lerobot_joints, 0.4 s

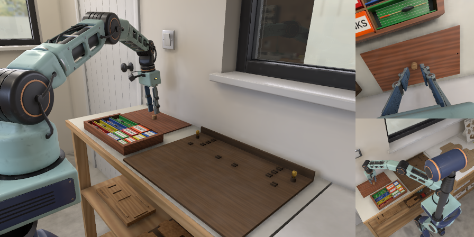R joints -33 64 2 45 -7 65 35, 629 381 64, 13 0 -99, -2 100 -1, 36. Torso joints 343. Base. Camera -46 -588 433, 61 72 -34, 76 -65 1
{"j1.pos": -33.5, "j2.pos": 64.2, "j3.pos": 1.9, "j4.pos": 45.1, "j5.pos": -6.7, "j6.pos": 64.9, "j7.pos": 35.5, "grip.pos": 26, "t1.pos": 343.4, "forward.pos": 0.0, "left.pos": 0.0, "turn_left.pos": 0.0}

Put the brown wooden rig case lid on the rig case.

{"j1.pos": -33.6, "j2.pos": 66.2, "j3.pos": 1.7, "j4.pos": 45.7, "j5.pos": -6.7, "j6.pos": 62.2, "j7.pos": 35.8, "grip.pos": 26, "t1.pos": 343.4, "forward.pos": 0.1, "left.pos": 0.0, "turn_left.pos": 0.0}
